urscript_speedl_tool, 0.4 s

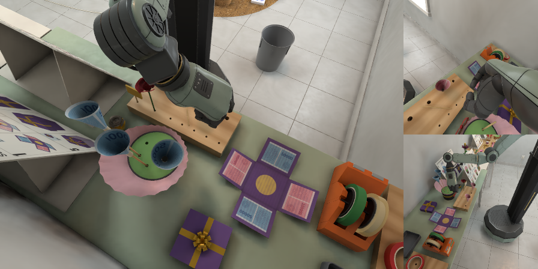R 19 439 297, -9 97 23, 97 14 -21, 4, tips 22 40 129, 24 73 130, 8 52 89, -13 48 80. Camera 1369, 3 89 46, 100 -4 0

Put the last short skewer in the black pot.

speedl(in_tool([0.007, -0.035, 0.122, -0.25, -0.30, -0.49]), a=5)
rq_move(247)
set_thumb([0.000, 0.000, 0.000])
set_index([0.000, 0.000, 0.000])
set_middle([0.000, 0.000, 0.000])
set_ring([0.000, 0.000, 0.000])
